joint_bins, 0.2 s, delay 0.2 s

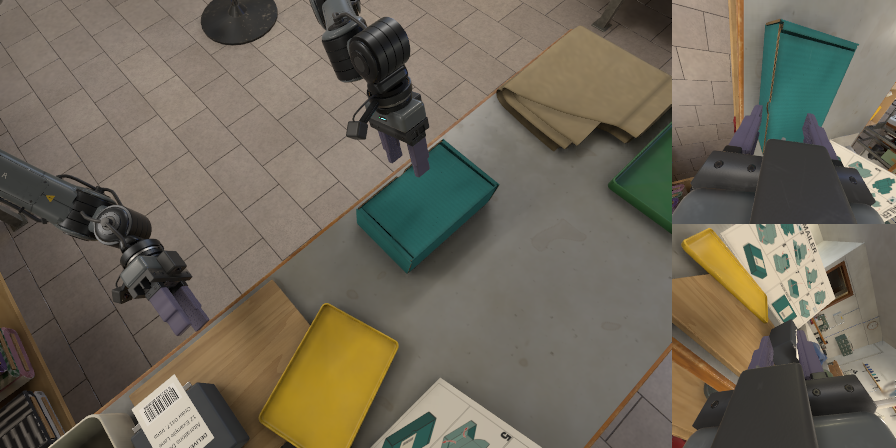R joints 76 67 -123 98 45 -28 11, 639 -415 101, 100 0 -9, 8 -36 93, 36. L joints 44 -7 -30 77 30 -99 91, 661 43 112, 41 0 -91, 91 0 41, 60. Torso joints 273. Base. Camera 901 -282 722, -35 22 -91, 65 76 -6

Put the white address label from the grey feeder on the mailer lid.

120 128 126 103 139 147 116 97 128 128 128 128 128 128 128 162 128 128 128 128
